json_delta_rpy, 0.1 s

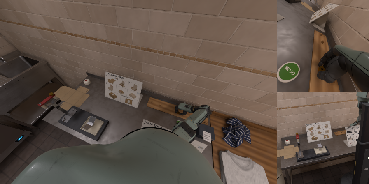R 633 -185 31, 2 4 -100, 38 93 5, 18, tips 19 34 149, 31 70 150, 8 73 149, -13 49 76. Base. Head 24 53. Camera 98 30 913, 55 24 -80, 41 -91 0

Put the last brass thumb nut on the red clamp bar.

{"arm": {"position": {"x": 0.0, "y": -0.1, "z": 1.5}, "grip": 0.03}}
